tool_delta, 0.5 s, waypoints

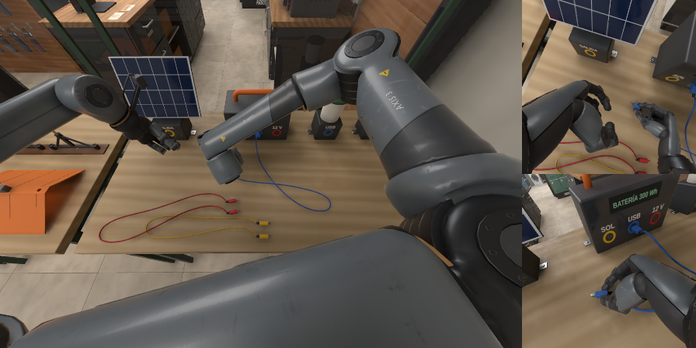R -151 529 380, -62 75 25, 63 27 73, 0, tips 16 35 123, 24 56 125, 6 44 73, -13 41 65. L -251 412 343, 69 69 -24, 47 -67 -57, 11, tips 17 -27 108, 26 -66 109, 6 -44 75, -13 -40 67. Base. Head -14 58. Camera 547, 0 85 53, 100 0 0

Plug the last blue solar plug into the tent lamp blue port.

R527488465t501509497i499492497m500500494r500500495 L500500500500500500499t499500500i500500500m500500500r500500500
